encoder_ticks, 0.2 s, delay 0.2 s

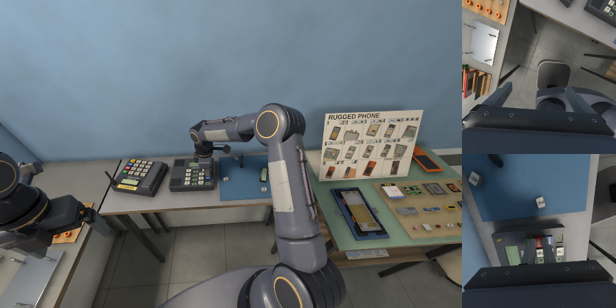R joints -4 53 12 76 -34 60 139, 564 -116 57, 0 0 -100, -95 31 0, 14. L joints -31 -10 -13 112 -21 85 21, 300 232 289, 0 0 -100, 0 -100 0, 110. Torso joints 538. Base. Camera 48 -28 703, 65 -25 -72, -35 -94 0
2005,2651,2181,2918,1660,2731,3629,14,1697,1931,1899,3323,1804,3014,2291,110,538,0,0,2048

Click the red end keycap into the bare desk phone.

2005,2652,2180,2920,1660,2727,3629,0,1697,1931,1899,3322,1804,3014,2291,110,538,0,0,2048
